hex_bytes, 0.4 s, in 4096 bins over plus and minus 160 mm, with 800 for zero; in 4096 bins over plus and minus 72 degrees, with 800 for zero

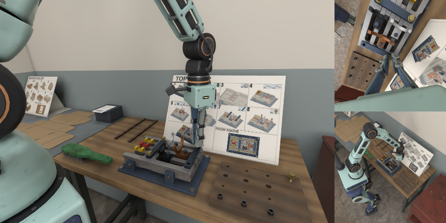R 82 279 485, -1 100 -1, -26 0 97, 12. Base. Camera 360, -2 34 94, 100 6 0

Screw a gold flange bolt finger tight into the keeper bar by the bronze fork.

8088088027FD7FDD83F0F800800800
